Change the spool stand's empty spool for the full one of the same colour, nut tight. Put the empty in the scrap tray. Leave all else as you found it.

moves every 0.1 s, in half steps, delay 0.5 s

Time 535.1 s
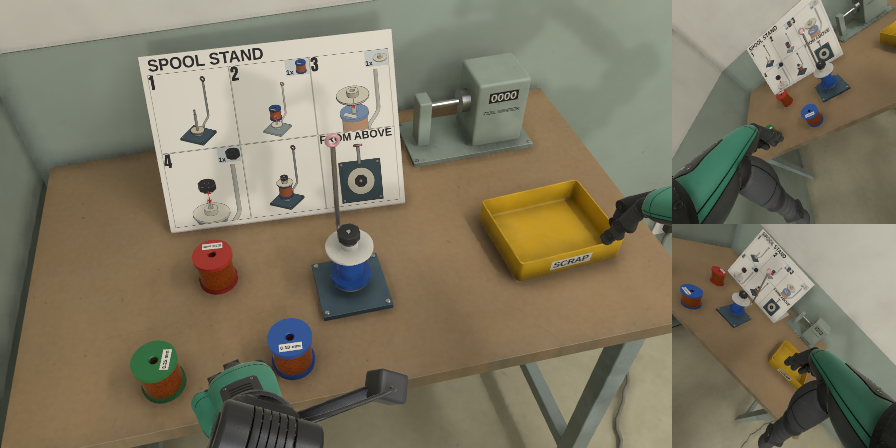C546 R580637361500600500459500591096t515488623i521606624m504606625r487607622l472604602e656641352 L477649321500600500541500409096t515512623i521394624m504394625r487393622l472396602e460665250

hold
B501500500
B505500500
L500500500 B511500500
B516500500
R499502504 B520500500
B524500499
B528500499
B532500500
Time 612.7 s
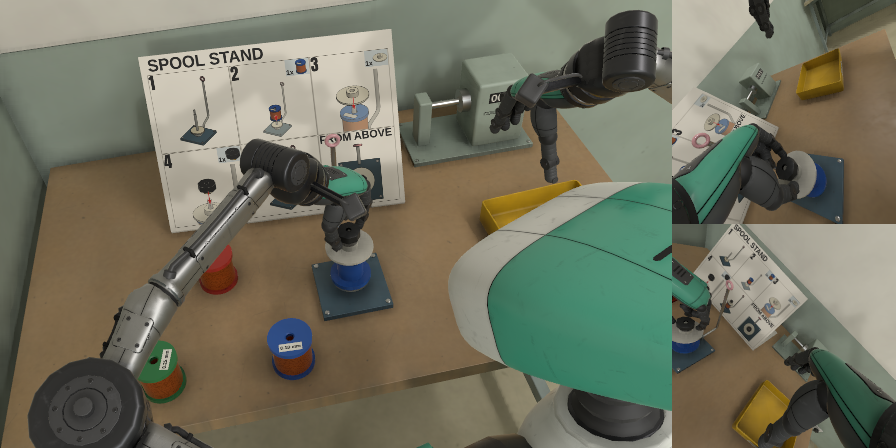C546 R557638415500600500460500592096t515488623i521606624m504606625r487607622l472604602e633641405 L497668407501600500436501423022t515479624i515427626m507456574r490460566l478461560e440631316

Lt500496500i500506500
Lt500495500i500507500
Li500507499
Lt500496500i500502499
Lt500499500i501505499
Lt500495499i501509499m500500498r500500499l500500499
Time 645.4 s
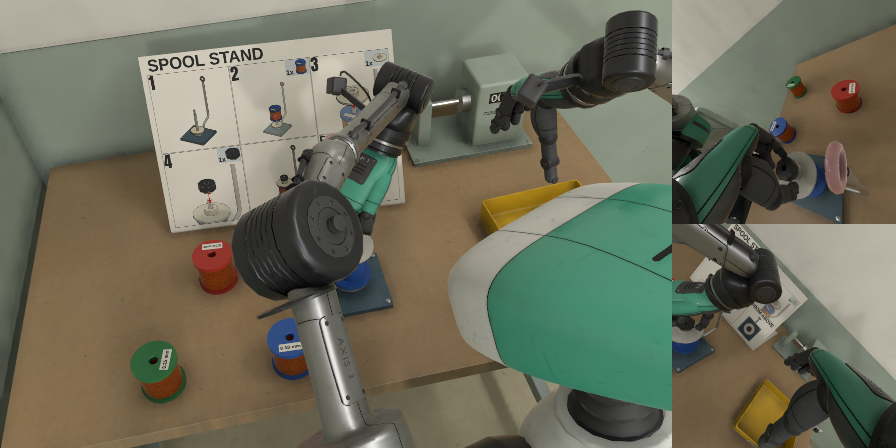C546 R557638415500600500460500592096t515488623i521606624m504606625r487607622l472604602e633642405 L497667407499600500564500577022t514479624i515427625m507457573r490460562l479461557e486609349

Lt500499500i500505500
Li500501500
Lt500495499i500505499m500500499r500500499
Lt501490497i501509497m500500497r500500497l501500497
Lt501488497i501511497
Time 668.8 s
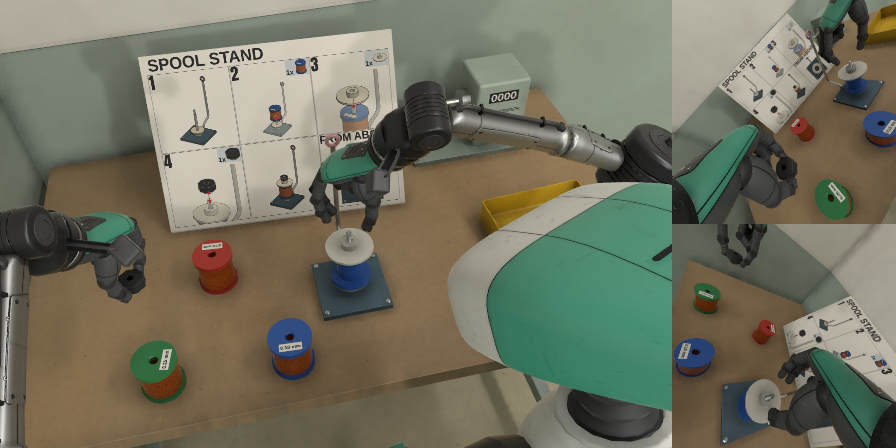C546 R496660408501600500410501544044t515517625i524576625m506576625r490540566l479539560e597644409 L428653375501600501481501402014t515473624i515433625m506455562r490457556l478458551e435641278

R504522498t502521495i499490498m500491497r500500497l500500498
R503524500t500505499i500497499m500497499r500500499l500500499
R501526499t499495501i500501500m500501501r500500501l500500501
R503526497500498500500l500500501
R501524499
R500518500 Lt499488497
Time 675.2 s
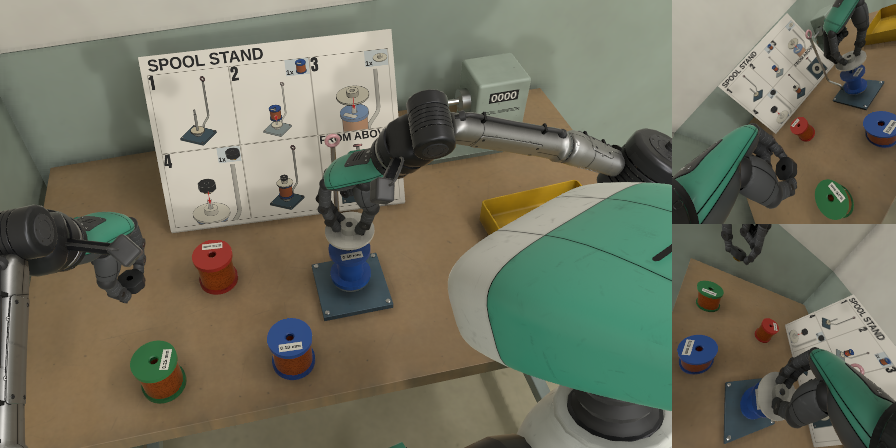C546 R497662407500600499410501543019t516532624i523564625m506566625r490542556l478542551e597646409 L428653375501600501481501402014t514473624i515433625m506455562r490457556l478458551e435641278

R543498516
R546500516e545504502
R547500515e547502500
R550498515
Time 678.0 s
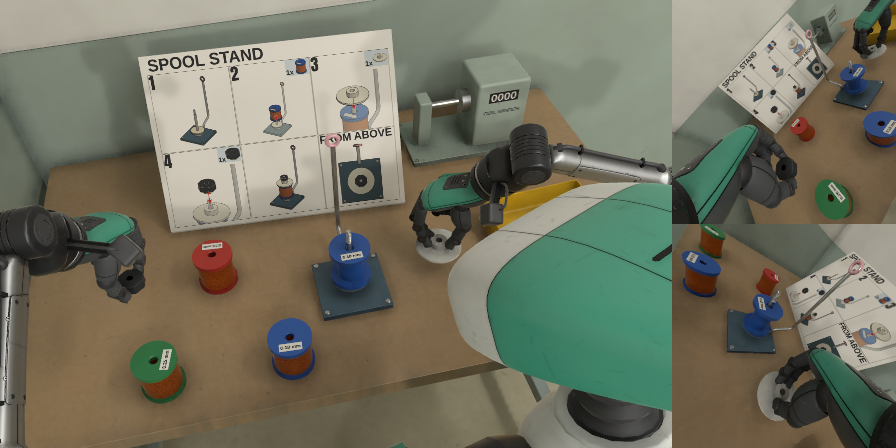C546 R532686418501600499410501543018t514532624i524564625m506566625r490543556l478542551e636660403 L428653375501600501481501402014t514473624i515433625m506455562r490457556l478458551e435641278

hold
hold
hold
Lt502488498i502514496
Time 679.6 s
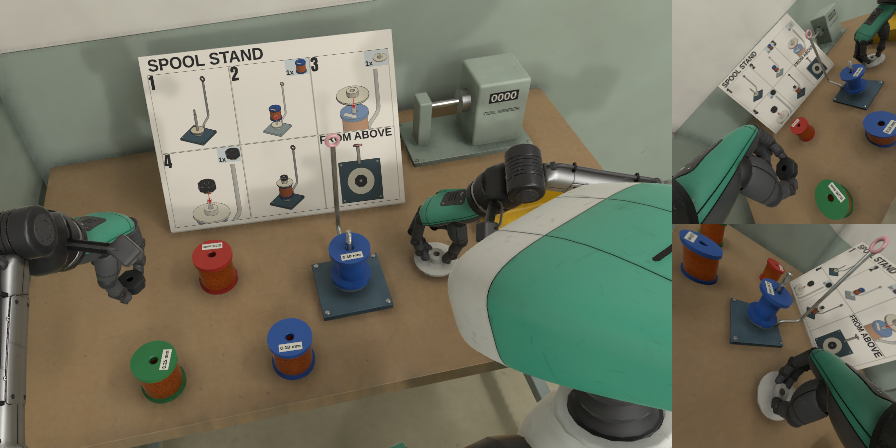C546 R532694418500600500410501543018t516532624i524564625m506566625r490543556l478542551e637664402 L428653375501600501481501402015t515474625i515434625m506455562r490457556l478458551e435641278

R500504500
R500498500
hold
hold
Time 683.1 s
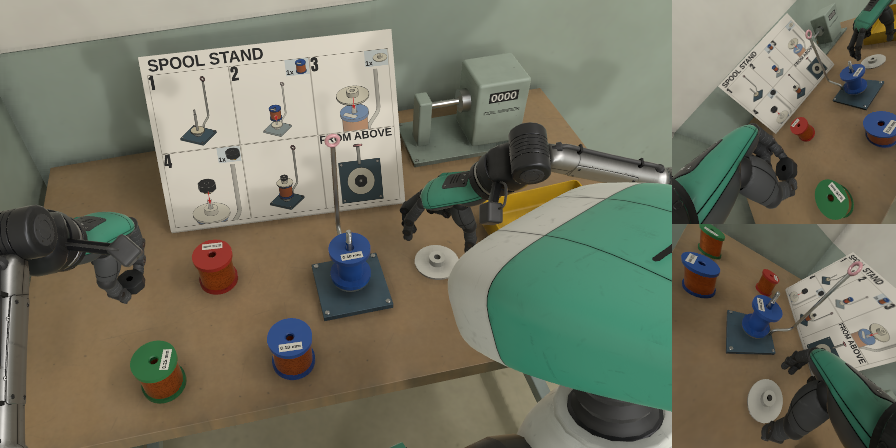C546 R532683418500600500410500543083t515498625i524596626m506596625r490540566l479539560e635660404 L428653375501600501481501402015t514474624i515434625m506455562r490457556l478458551e435641278

R461448485
R456460483
R444478483
R437494484
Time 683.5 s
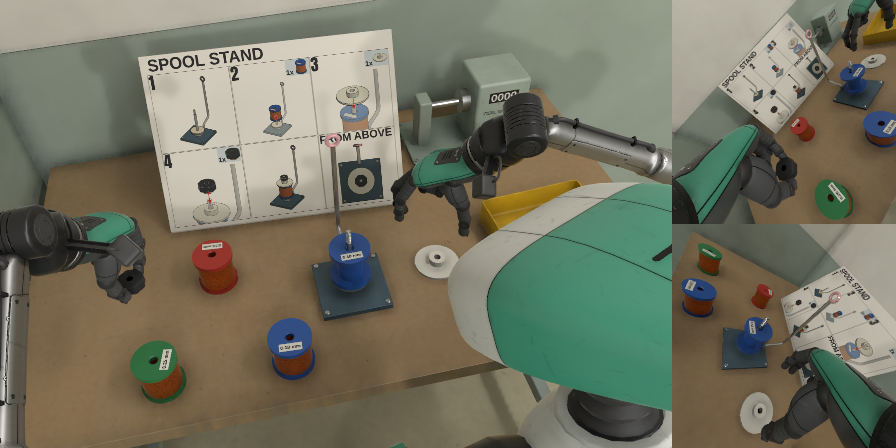C546 R528670417500600499410501543084t515497625i524596626m506596625r490540566l479539560e628656407 L428653375501600501481501402015t514474624i515434625m506455562r490457556l478458551e435641278

R437502482
R442504480
R447504480
R453504485e462490497
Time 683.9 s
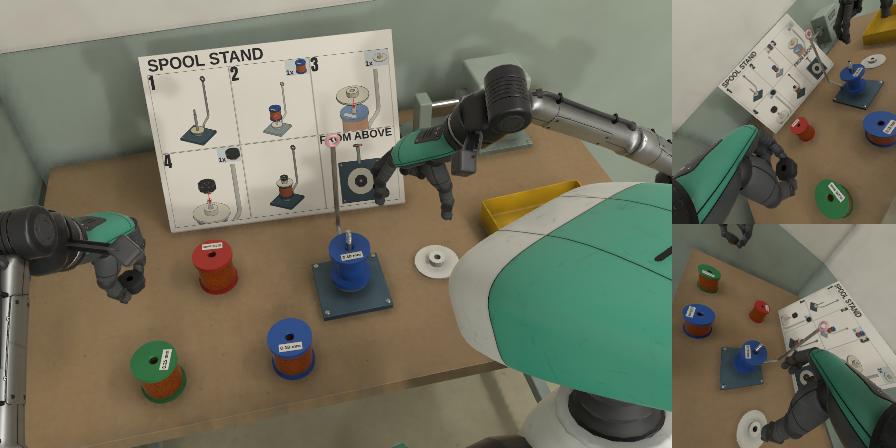C546 R519659414501600499410501543084t515497625i524596626m506596625r490540566l479539560e617649409 L428653375501600501481501402015t514474624i515434625m506455562r490457556l478458551e435641278

R464508488
R477512492
R487520496
R494524500
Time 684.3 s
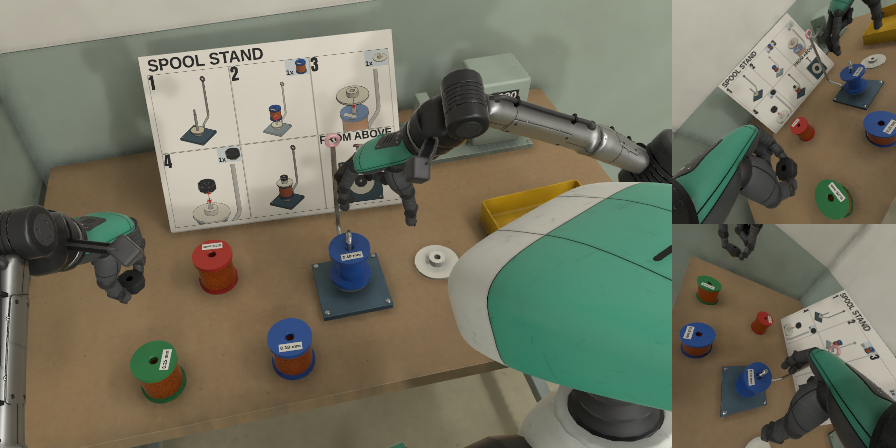C546 R506659410501600499410501543084t515497625i524596626m506596625r490540566l479539560e604647410 L428653375501600501481501402015t514474624i515434625m506455562r490457556l478458551e435641278

R499516501
hold
R501500499
hold
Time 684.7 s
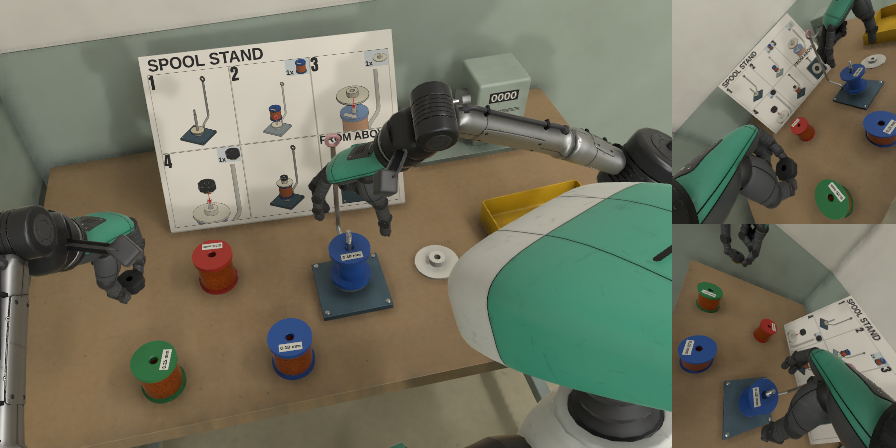C546 R498661407501600499410501543084t515497625i524596626m506596625r490540566l479539560e597646409 L428653375501600501481501402015t514474624i515434625m506455562r490457556l478458551e435641278

Rt500501500i500498500m500498500
R500506500t500504500i500496500m500495500
R500512500i500496500
R500518500t500504500i500496500m500496500
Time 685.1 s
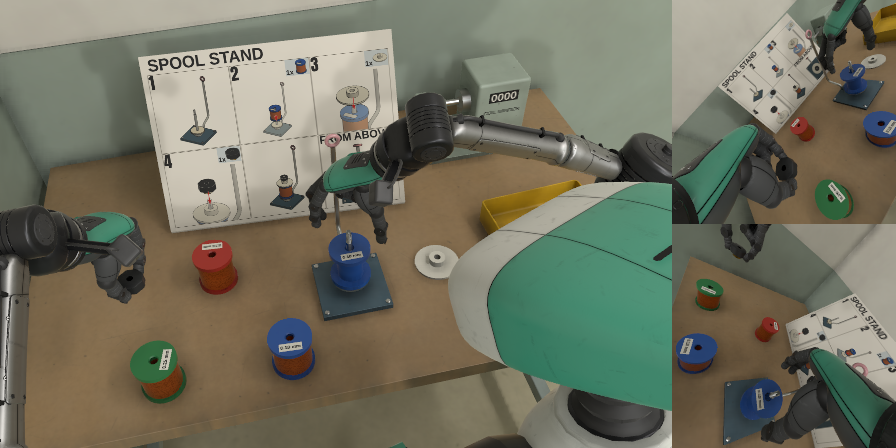C546 R497664407501600500410501543084t515497625i524596626m506596625r490540566l479539560e597648409 L428653375501600501481501402015t514474624i515434625m506455562r490457556l478458551e435641278

R500522500t500501500i500499500m500499500
R499526499t500506500i500497500m500496499r500500499l500501499
R497528497t500499500i500500499m500499500r499500500l500501500
R499526499t500505500i500497500m500497500r500500499l500500499
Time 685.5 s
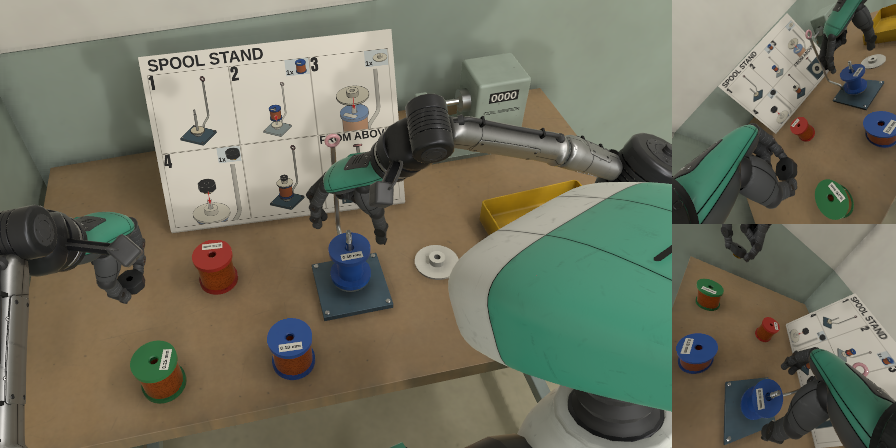C546 R497665407500600500410501543080t515499625i524594626m506594625r490540566l479539560e597648409 L428653375501600501481501402015t514474624i515434625m506455562r490457556l478458551e435641278

R500524500t500499499i500501500m500502500r500500501l500500501
R501520501
R501516501t500498500m500502500
R503508500
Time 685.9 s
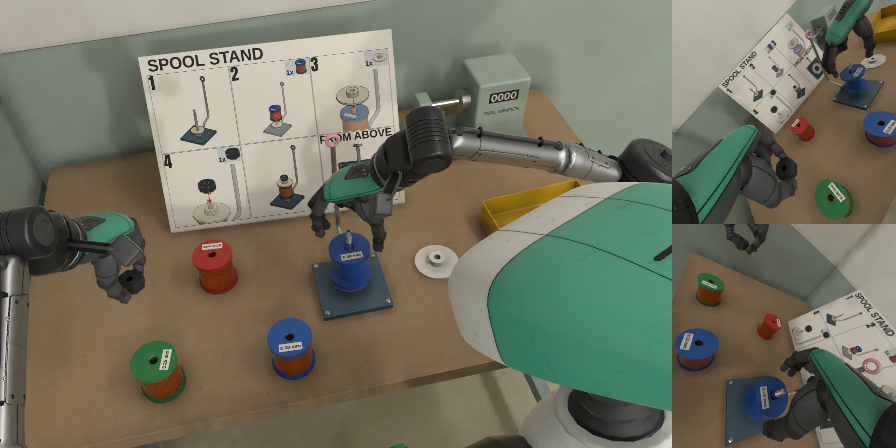C546 R497670407500600499410501543072t515503625i524591626m506590625r490540566l479539559e598651409 L428653375501600501481501402015t514474624i515434625m506455562r490457556l478458551e435641278

R501502499
hold
hold
Rt500502500i500497500m500498500
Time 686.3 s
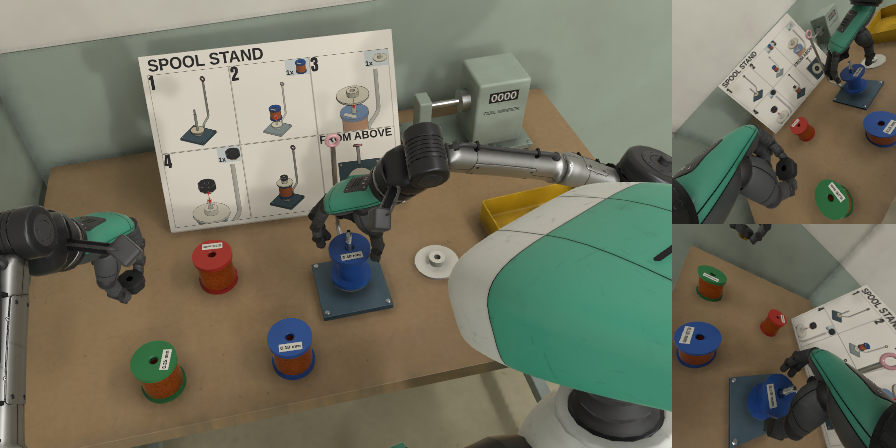C546 R497675407500600500410501543070t515505624i524590625m506590625r490540566l478539560e599653409 L428653375501600501481501402015t514474624i515434625m506455562r490457556l478458551e435641278

Rt500504500i500495500m500495500
Rt500504500i500495500m500495500
Rt500504500i500495500m500495500
Rt500504500i500495500m500495500 Lt502487497
Rt500504500i500495500m500495500
Rt500504500i500499500m500499500
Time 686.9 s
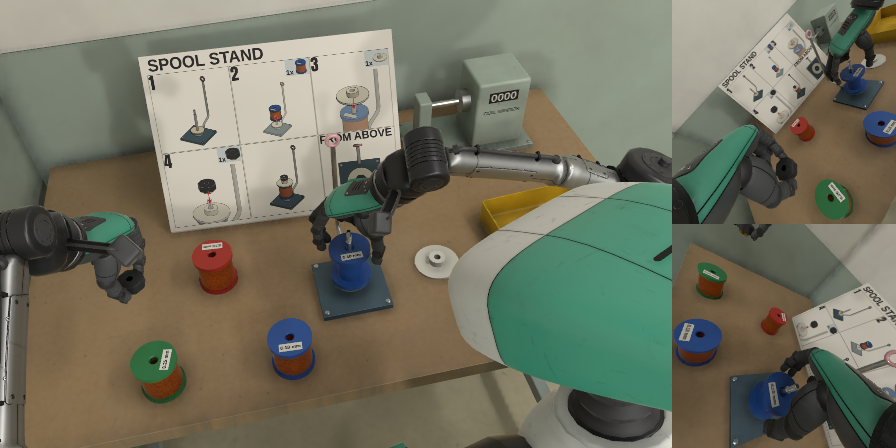C546 R497676407500600500410501543071t515504625i524590625m506590625r490540566l478539560e599654409 L428653375501600501481501402015t514474624i515434625m506455562r490457556l478458551e435641278

Rt500502500i500499500m500499500
Rt500509500i500495500m500495500r500500498l501500498
Rt501517498i499491499m500491498r500500497
Rt501520497i499489499m500489498r500500497l501500497
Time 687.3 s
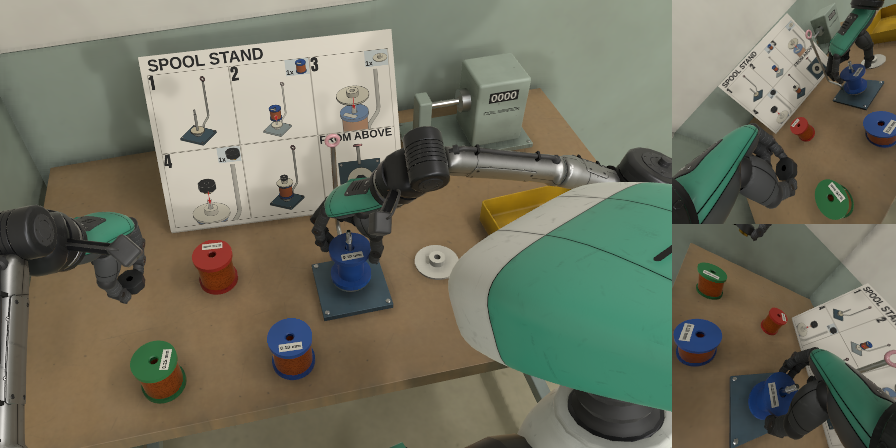C546 R497676407500600500410501543060t515509625i524583625m506584625r490540566l478539560e599654409 L428653375501600501481501402015t514474624i515434625m506455562r490457556l478458551e435641278

Rt501521497i499488499m500488498r500500497
Rr500500497l501500497
Rr500500497
Rr500500497l500500498
Rr500500497l500500498
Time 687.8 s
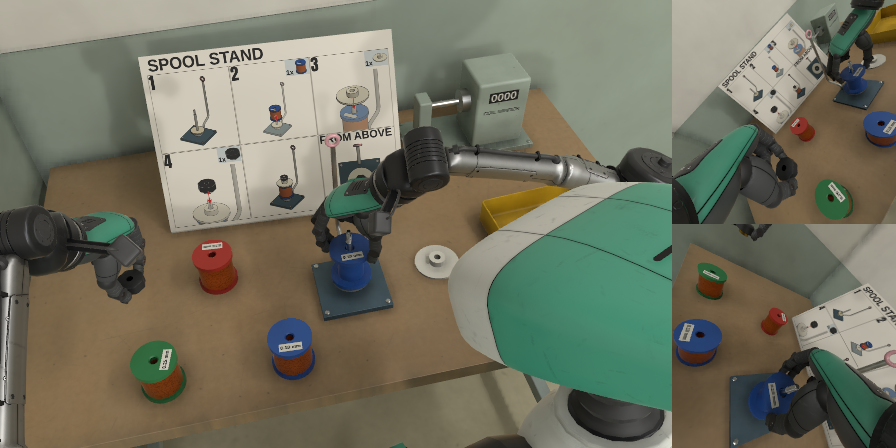C546 R497676407500600500410501543055t516512625i524581625m506582625r490540564l479539558e599654409 L428653375501600501481501402015t515474624i515434625m506455562r490457556l478458551e435641278

hold
Rr500501498l500501498
R500496500
R500492500
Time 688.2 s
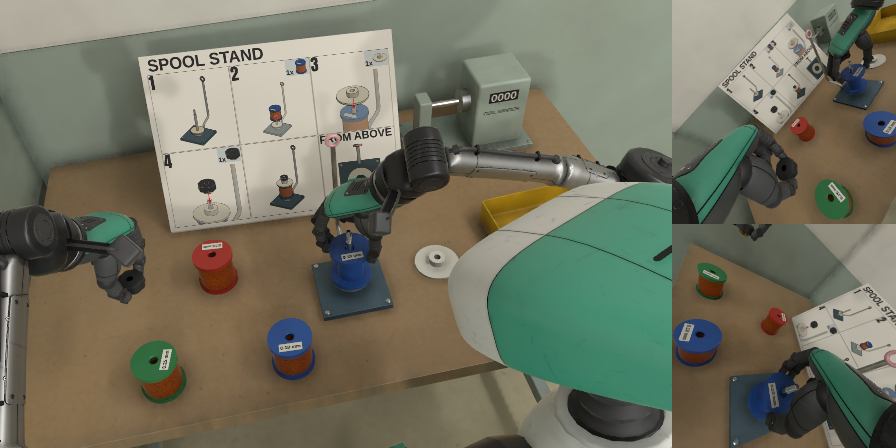C546 R497676407500600500410501543055t516512624i524581625m506582625r490540561l479539555e599654409 L428653375501600501481501402015t515474624i515434625m506455562r490457556l478458551e435641278

R501486501r499501499l500501499
R501484501
R501478501
R501470499r500501499l500501499e499480501
R501466499
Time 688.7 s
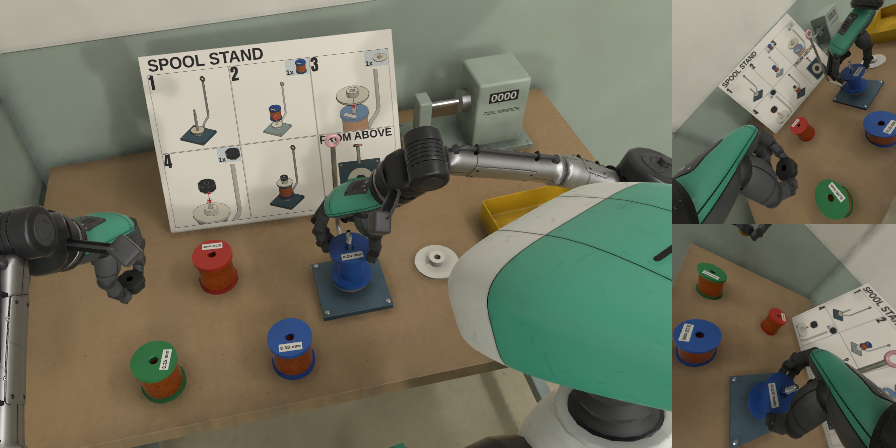C546 R497676407500600500410501543055t516512624i524581625m506582625r490541558l479540552e599654409 L428653375501600501481501402015t515474624i515434625m506455562r490457556l478458551e435641278

R501464499
R501462499
R501462499 Lt500487497
R503460500
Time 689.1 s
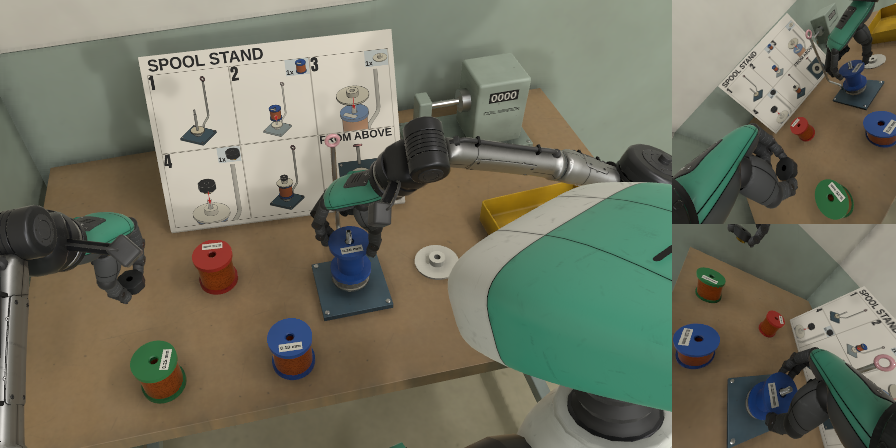C546 R497672407500600499410501543055t516512625i524581625m506582625r490542557l478541551e598653409 L428653375501600501481501402015t515474624i515434625m506455562r490457556l478458551e435641278

R503458500
R503456500
R501456499
R500456497
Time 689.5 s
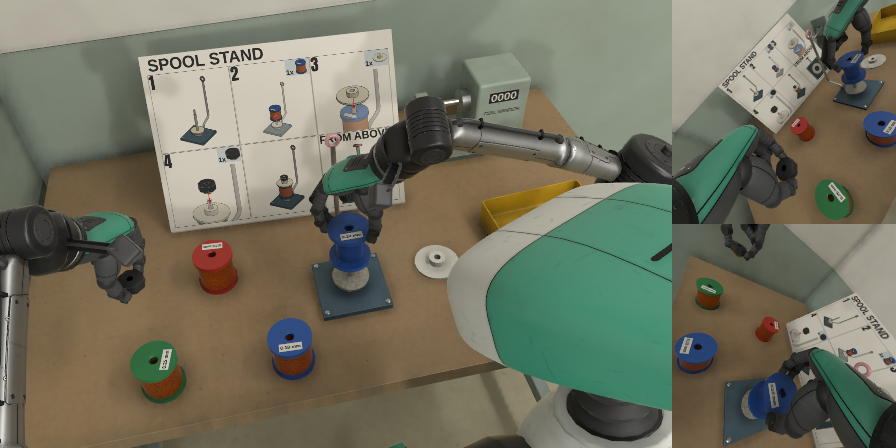C546 R497664407500600500410501543055t516512625i524581625m506582625r490542556l478542551e597648409 L428653375501600501481501402015t515474624i515434625m506455562r490457556l478458551e435641278

R500460497
R501464499
R503466500
R510470504
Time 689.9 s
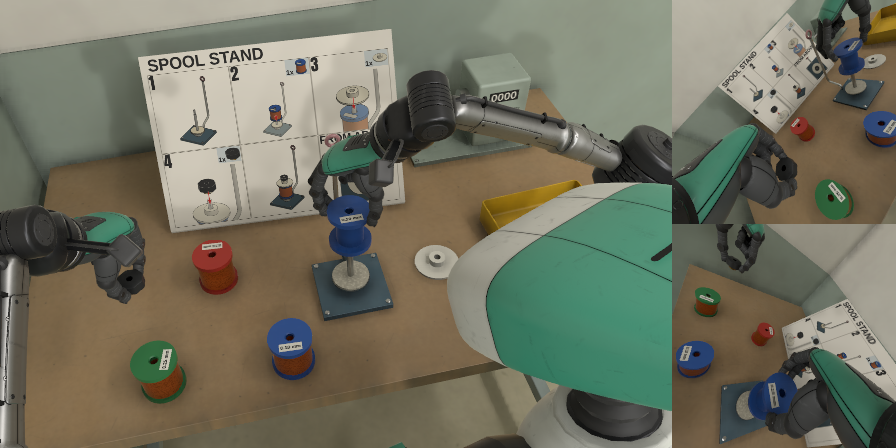C546 R497656408500600500410500543055t516512625i524581625m506582625r490542556l478542551e596644409 L428653375501600501481501402015t514474624i515434625m506455562r490457556l478458551e435641278

R521478509e518488501
R537488513
R548494516
R556498520500504500500
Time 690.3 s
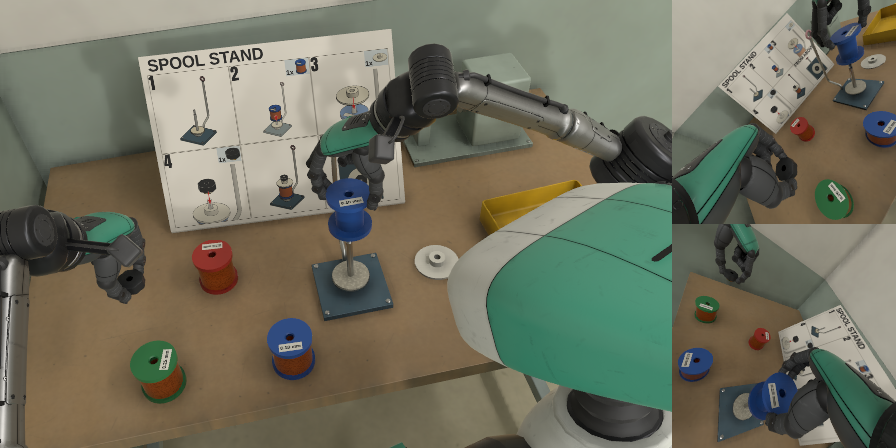C546 R497647407500600499410501543055t516512625i524581625m506582625r490542556l478542551e593640408 L428653375501600501481501402015t514474624i515434625m506455562r490457556l478458551e435641278

R560500519500506500500
R564502517500508500500
R568504518500510500500
R571512518499512499500e566512497
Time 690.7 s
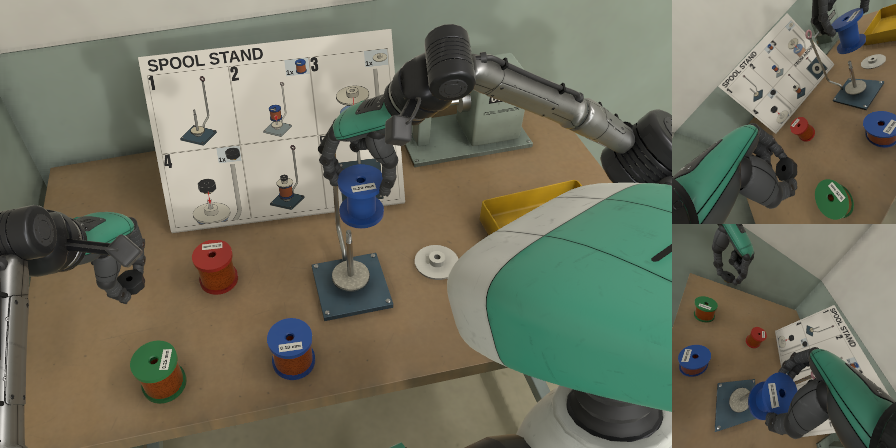C546 R503644409500600500410500543055t516512625i524581625m506582625r490542556l478542551e597638408 L428653375501600501481501402015t514474624i515434625m506455562r490457556l478458551e435641278

R572520517499514499500
R574522518500514500500
R577522521500512500500
R577522524499512499500
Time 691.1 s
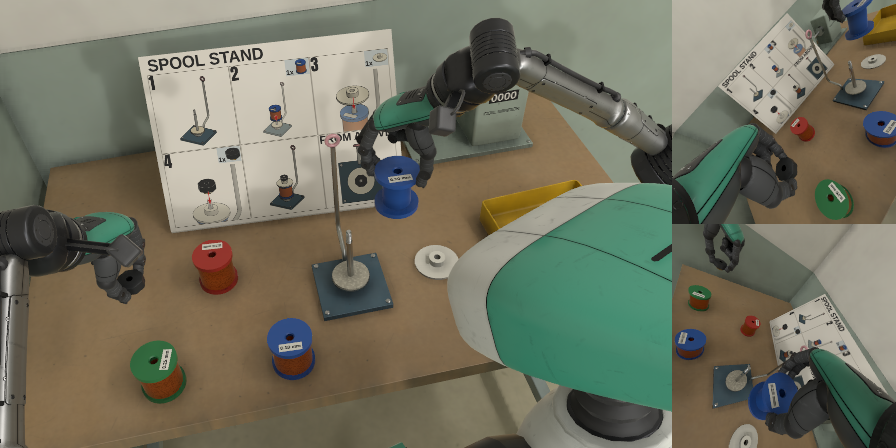C546 R516644414500600500412500548055t516512625i524581625m506582625r490542556l478542551e608641409 L428653375501600501481501402015t514474624i515434625m506455562r490457556l478458551e435641278

R578522525499512499500
R580522524500514497500
R581520522501514499500e577508463
R580520521500514500500
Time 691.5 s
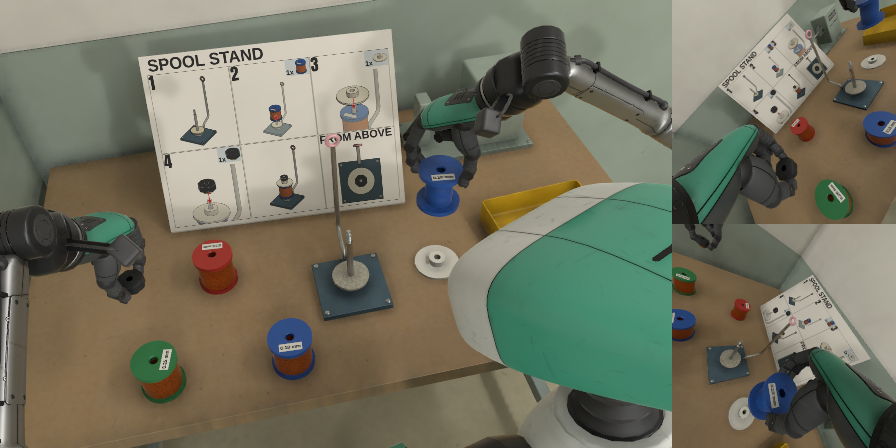C546 R532648418499600500417499556055t516512625i524581625m506582625r490542556l478542551e623644408 L428653375501600501481501402015t514474624i515434625m506455562r490457556l478458551e435641278

R577520518499512499500
R575520517499512499500
R572518517500512500500
R570518517500512500500
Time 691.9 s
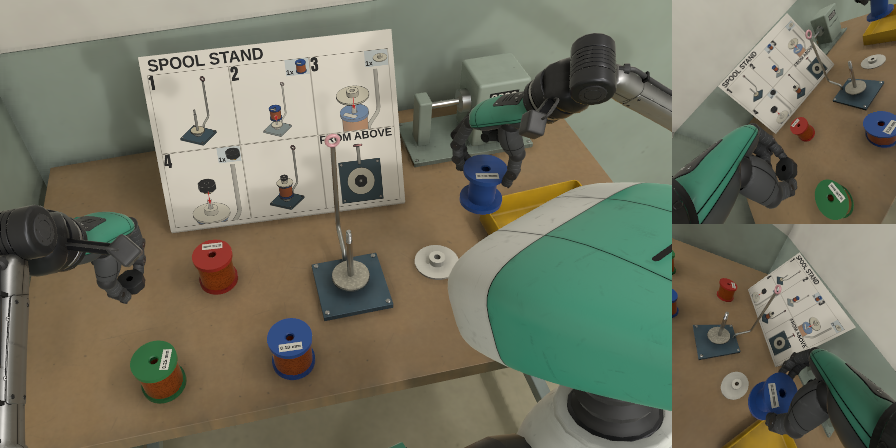C546 R549653423500600500423500564055t516512625i524581625m506582625r490542556l478542551e638649403 L428653375501600501481501402015t514474624i515434625m506455562r490457556l478458551e435641278

R564520517499512499500
R548530516499510499500
R531540511501508499500
R516548507
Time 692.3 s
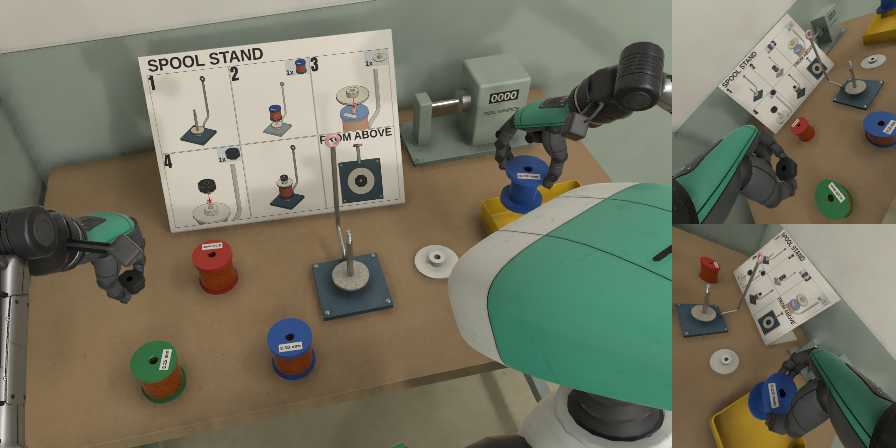C546 R566658427500600499430500571055t516512625i524581625m506582625r490542556l478542551e654650394 L428653375501600501481501402015t514474624i515434625m506455562r490457556l478458551e435641278

R507552504500502500500
R504554501
R504550498
R501544499
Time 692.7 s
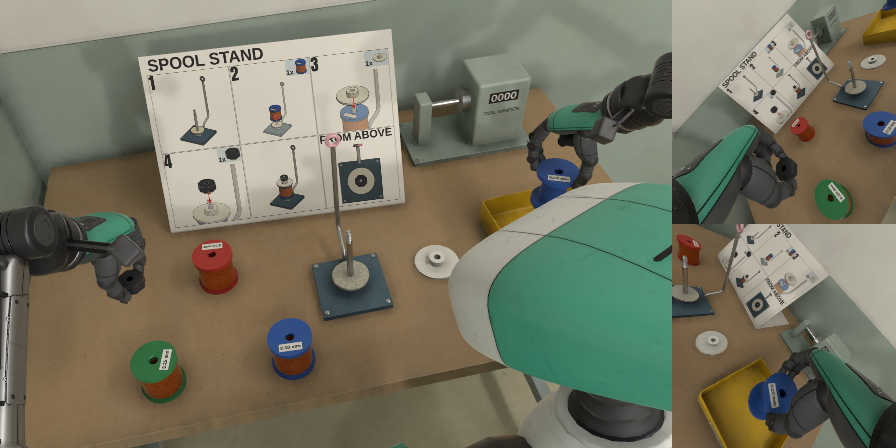C546 R578664431500600499436500577055t516512625i524581625m506582625r490542556l478542551e664650383 L428653375501600501481501402015t514474624i515434625m506455562r490457556l478458551e435641278

R500534500
R500520500
hold
hold
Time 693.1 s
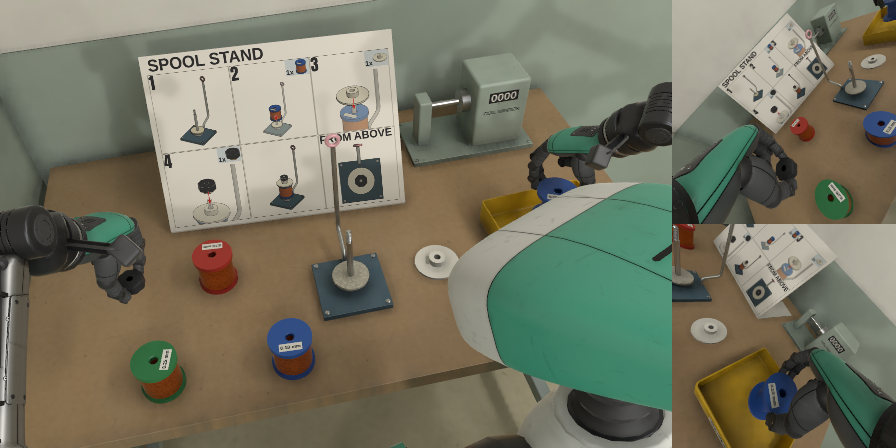C546 R579675432500600499437501578055t516512625i524581625m506582625r490542556l478542551e668650378 L428653375501600501481501402015t514474624i515434625m506455562r490457556l478458551e435641278

hold
hold
hold
R499500499
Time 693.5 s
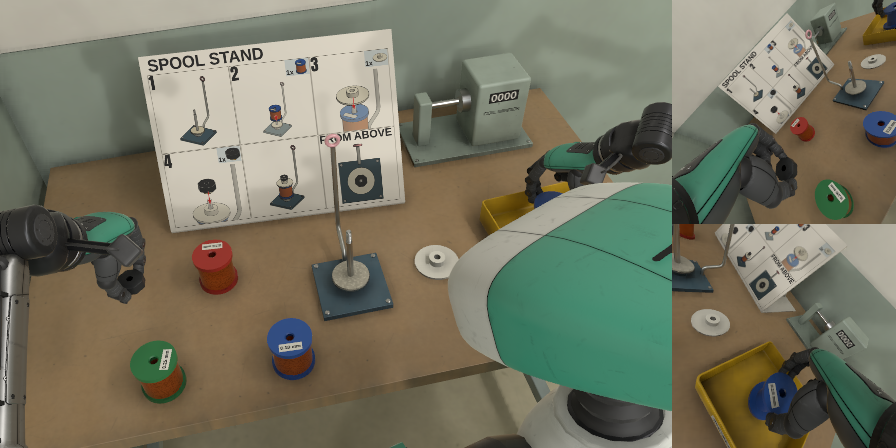C546 R580682432500600499437501578055t516512625i524581625m506582625r490542556l478542551e670650376 L428653375501600501481501402015t514474624i515434625m506455562r490457556l478458551e435641278

R499504499
R499506499
R499504499
R500504497
R500504497
R501504499
R501504501
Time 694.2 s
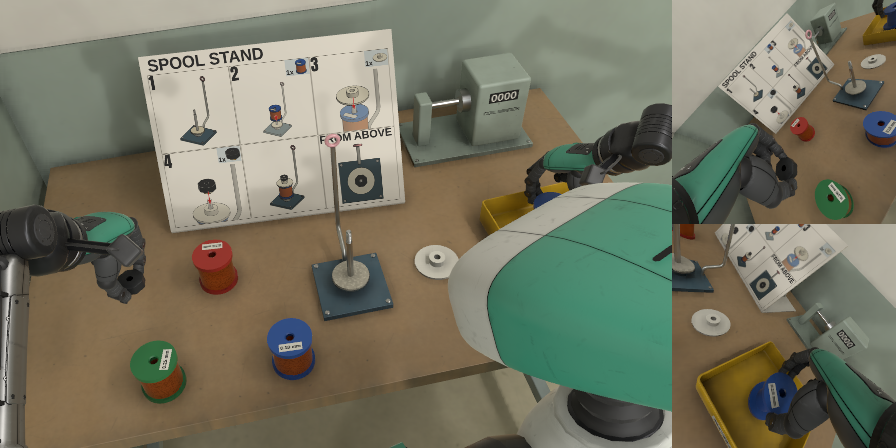C546 R579682432500600499437500578055t516512625i524581625m506582625r490542556l478542551e670650376 L428653375501600501481501402015t514474624i515434625m506455562r490457556l478458551e435641278

R501504501
R500506500
R500498500
hold
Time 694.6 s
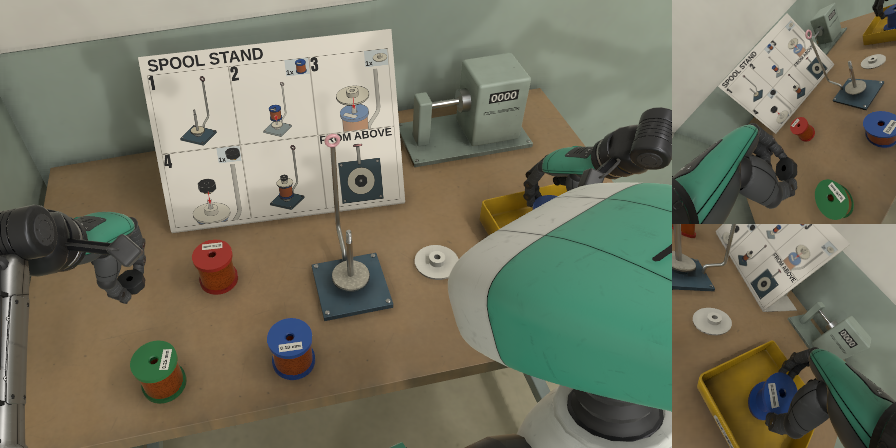C546 R579683431500600500437500578055t516512625i524581625m506582625r490542556l478542551e670650375 L428653375501600501481501402015t514474624i515434625m506455562r490457556l478458551e435641278

hold
R501500499
hold
hold
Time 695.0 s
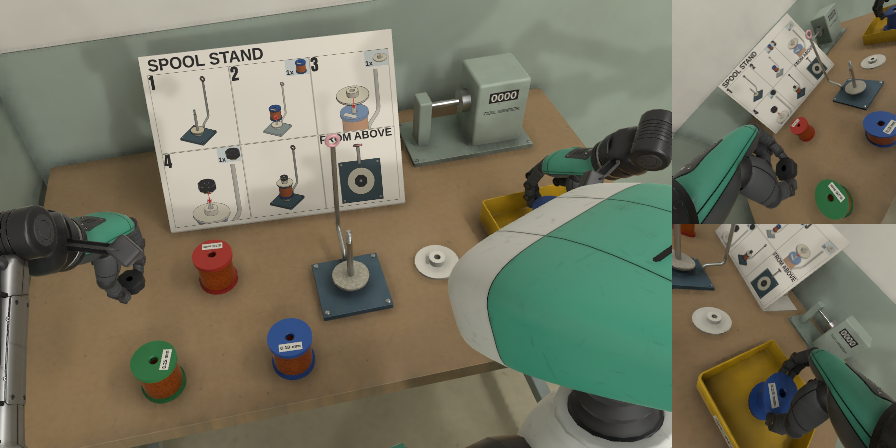C546 R579684431500600500437500578054t516512624i524581625m506582625r490542556l478542551e670650375 L428653375501600501481501402015t514474624i515434625m506455562r490457556l478458551e435641278

Rt500518498i498491499m500490498r500501500
Rt500507500i499496500m500496500
Rt500499500i500501500m500501500r500499500 Lt502487497
Rt500499500r500499500
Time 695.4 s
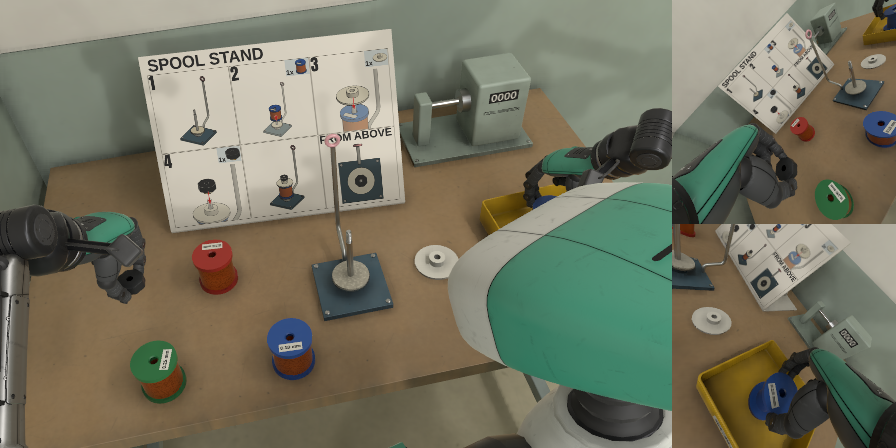C546 R579683432500600500437500578055t516512625i524581625m506582625r490542556l478542551e670650375 L428653375501600501481501402015t514474624i515434625m506455562r490457556l478458551e435641278

Rt500499500i500502500m500502500
Rt500498500i500502500m500502500
Rt500496500i500505500m500504500
Rt500491500i500510500m500509500r500499502l500499501
Rr500499506l501498505
Rr500499505l500498504
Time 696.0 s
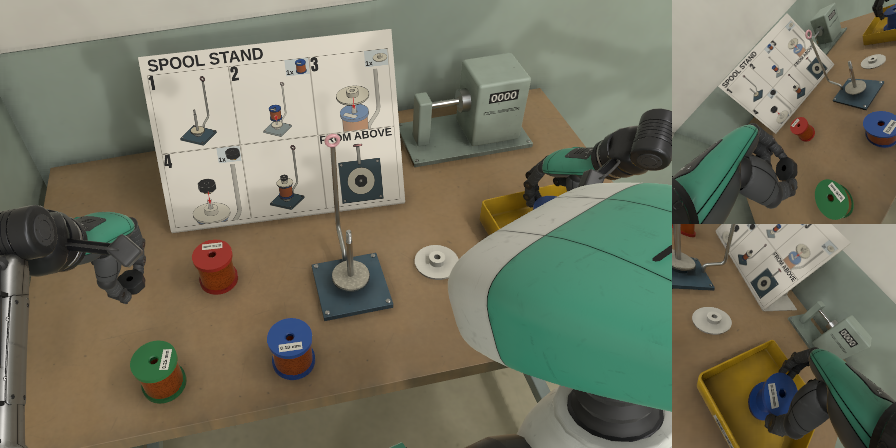C546 R579683431500600500437500578058t516509625i524582625m506583626r490542556l478542551e670650375 L428653375501600501481501402015t515474624i515434625m506455562r490457556l478458551e435641278

Rl501498506
Rr500500502
Rr500500502l501500504
Rr500500502l500500502
Rr500500502
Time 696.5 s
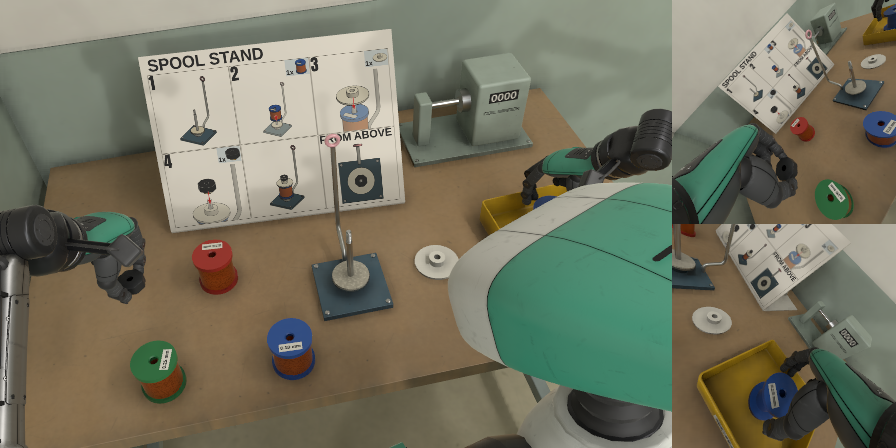C546 R579684431500600500437500578075t515502625i524592626m506591626r490541558l478541552e670650375 L428653375501600501481501402015t515474624i515434625m506455562r490457556l478458551e435641278

Rr500500502
R500488500r500500502
R500476500
R500466500
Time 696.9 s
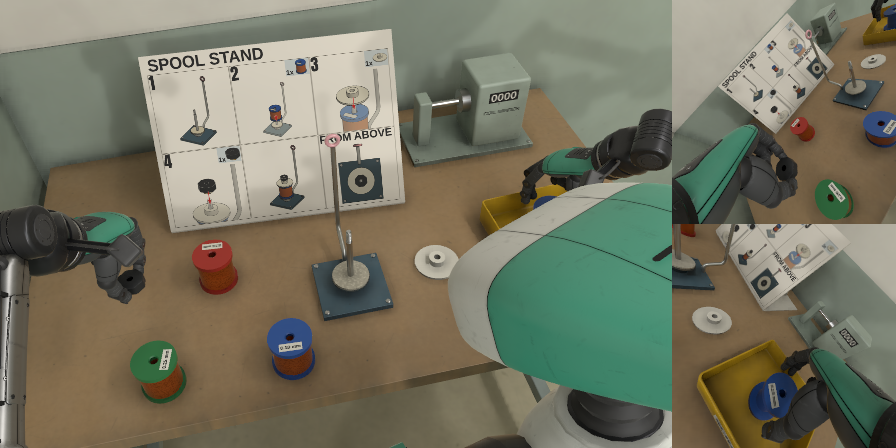C546 R579684431500600500437500578078t515500625i524593626m506593626r490541563l479539559e670650375 L428653375501600501481501402015t515474624i515434625m506455562r490457556l478458551e435641278

R499460499
R496458496
R490460493
R477466486500498500500
R463472478500494500500
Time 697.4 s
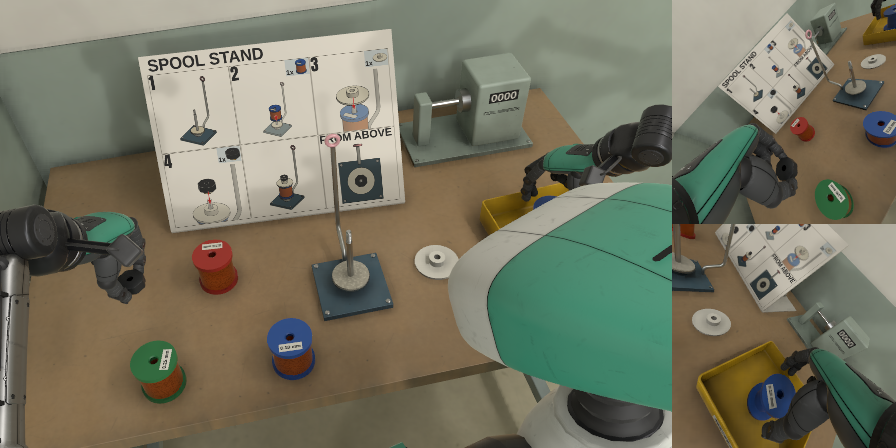C546 R579681432500600500437500578078t515500625i524593626m506593626r490541566l478539559e670650376 L428653375501600501481501402015t515474624i515434625m506455562r490457556l478458551e435641278

R453474471500492500500
R447476469500492500500
R441476469500492500500
R439476469500492500500
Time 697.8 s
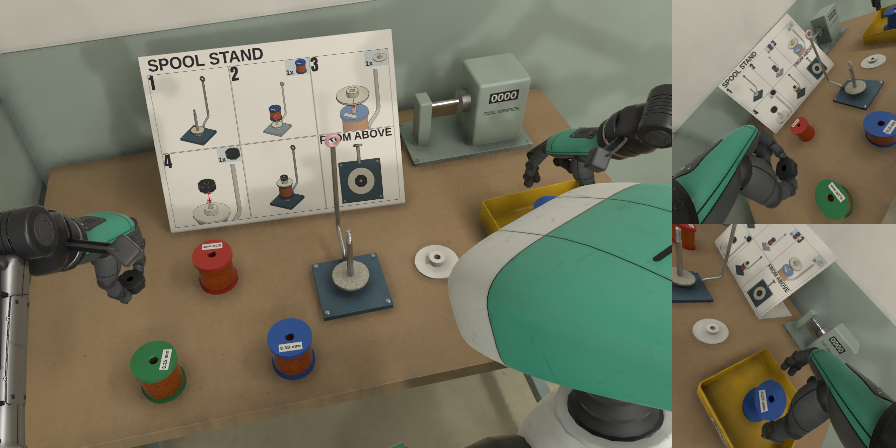C546 R578673431500600500437500578078t515500625i524593626m506593626r490541566l478539559e668650379 L428653375501600501481501402015t515474624i515434625m506455562r490457556l478458551e435641278

R437474467500490500500e443496548
R437474465500490500500
R436476460500490500500
R433480458500490500500
